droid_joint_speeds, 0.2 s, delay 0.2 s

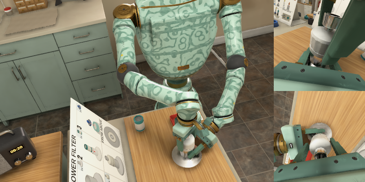R joints 76 13 -67 59 104 -117 -137, 586 -114 112, 0 -1 -100, 61 -79 1, 71. L joints 46 -1 -46 55 93 -39 128, 589 -121 57, 38 -85 -36, -92 -40 0, 54. Torso joints 369. Base. Camera 1180 -287 947, -75 2 -67, 15 98 -14

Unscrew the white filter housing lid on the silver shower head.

[0.06, 0.04, -0.13, 0.02, 0.09, 0.11, 2.08, 0.35, 0.00, 0.00, 0.00, 0.01, -0.01, 0.00, 0.01, 0.60, 0.000, 0.000, 0.000, 0.00]
